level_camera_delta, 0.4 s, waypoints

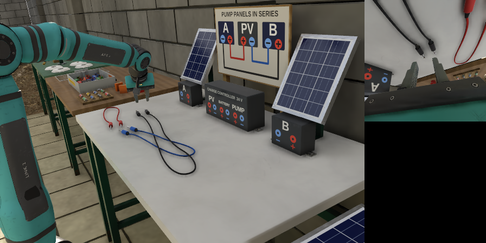R -209 379 1319, -10 86 51, -98 0 -18, 34. Camera 459, -3 35 93, 100 10 0

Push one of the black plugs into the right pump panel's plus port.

R519521507507483502500
